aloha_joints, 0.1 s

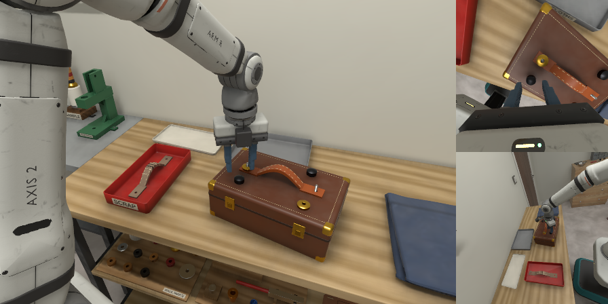R joints 1 13 113 0 53 -44, 512 -10 962, 2 0 -100, 68 -73 1, 42. Torso joints 423. Camera 58 -292 1355, 68 48 -56, 56 -83 -1
[0.020, 0.230, 1.973, -0.003, 0.923, -0.773, 0.38, 0.423]

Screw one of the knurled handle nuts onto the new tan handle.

[0.020, 0.242, 1.973, -0.003, 0.931, -0.808, 0.38, 0.423]
